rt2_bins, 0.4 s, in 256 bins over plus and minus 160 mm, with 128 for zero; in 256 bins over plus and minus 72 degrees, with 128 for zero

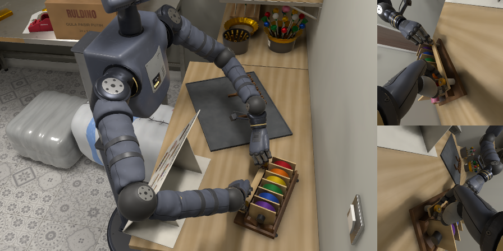R 477 -182 73, 40 18 -90, -41 91 0, 9, tips 15 29 124, 16 61 125, 7 44 65, -10 41 58, -21 40 53. L 511 18 73, 44 -3 -90, 7 100 0, 9, tips 15 -32 125, 16 -68 125, 6 -44 74, -10 -40 66, -21 -39 59. Base. Camera 569 -931 1170, -25 67 -69, 95 31 -4

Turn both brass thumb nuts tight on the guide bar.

0 129 129 128 127 128 97 255 129 128 128 128 128 128 128 129 126 128 129 127 128 129 127 128 129 128 128 128 97 255 130 116 121 130 140 123 128 128 126 128 129 125 128 128 126 128 128 128
